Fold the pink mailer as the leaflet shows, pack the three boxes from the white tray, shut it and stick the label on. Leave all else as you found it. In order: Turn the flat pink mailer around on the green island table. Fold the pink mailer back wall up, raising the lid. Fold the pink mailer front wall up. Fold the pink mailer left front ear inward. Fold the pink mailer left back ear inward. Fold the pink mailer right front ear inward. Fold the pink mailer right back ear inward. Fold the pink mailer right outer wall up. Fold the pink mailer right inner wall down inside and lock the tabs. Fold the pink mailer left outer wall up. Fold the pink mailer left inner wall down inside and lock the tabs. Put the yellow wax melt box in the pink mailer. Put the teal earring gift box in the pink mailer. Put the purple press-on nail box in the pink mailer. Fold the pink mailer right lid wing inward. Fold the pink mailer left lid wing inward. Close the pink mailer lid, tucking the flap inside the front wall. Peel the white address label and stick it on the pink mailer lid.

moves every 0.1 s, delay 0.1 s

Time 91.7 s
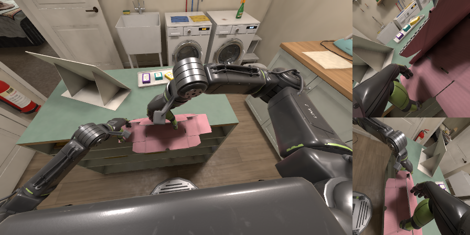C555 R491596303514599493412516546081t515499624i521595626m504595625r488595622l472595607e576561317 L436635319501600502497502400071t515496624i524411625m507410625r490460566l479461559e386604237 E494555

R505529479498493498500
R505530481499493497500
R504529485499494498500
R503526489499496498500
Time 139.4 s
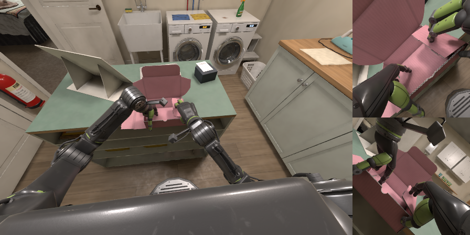C555 R507620337491586550467450580067t516506625i525587625m506589625r490540566l479539559e569628251 L470625333503596472492472404096t515512623i524394624m511379624r490460566l478461560e412602280 E494555

L498460500501499500500m496514502e492472520
Rt499499500i500499501 L494467504503496501500m497512502e487472515
Ri500499500 L489478509506494502500e487478508
L486489513509492502500e489489501
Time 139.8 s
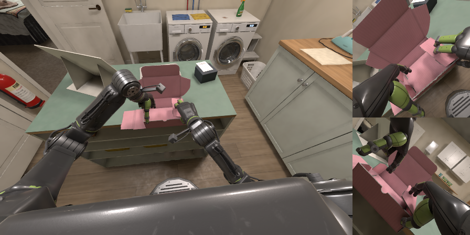C555 R506620337490586550467450580068t515505625i525587626m506589625r490540566l479539559e569628251 L468611334503597475496475403096t515512623i524394624m507392625r490460566l478461560e407591286 E494555

Ri500500499 L484495515510491502500
L484497515511491503500
Ri499500500 L486498514510492503500
L490500510507494502500
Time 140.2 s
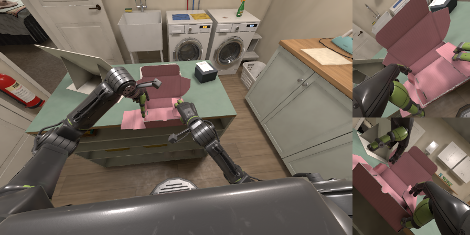C555 R507620337491586549466451580069t515505625i524588625m506589625r490540566l479539559e569628251 L462608342501600490509490401096t515512623i524394624m507393625r490460566l478461560e404590285 E494555

Ri499501501 L494500505505496501500
hold
L500499500
hold
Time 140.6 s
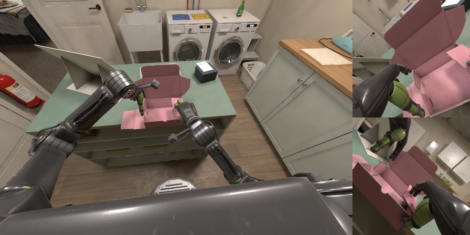C555 R506620337491587549466451580070t515505625i523590626m506589625r490540566l479539559e569628251 L459609344501600496514496401096t515512623i524394624m507393625r490460566l478461560e403590284 E494555

hold
Ri501498500
hold
L501498498
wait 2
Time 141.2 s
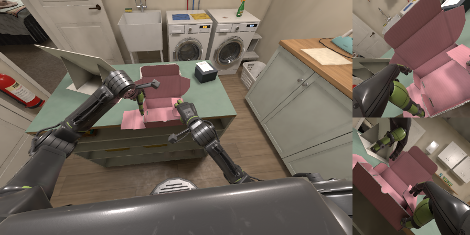C555 R506620337491587549466451580070t515504625i524590626m506589625r490540566l479539559e569628251 L459608344501600496514496401096t515512623i524394624m507393625r490460566l478461560e403590284 E494555

hold
hold
Ri500497499 Lt499506498
Rt500500499 Lt499508497
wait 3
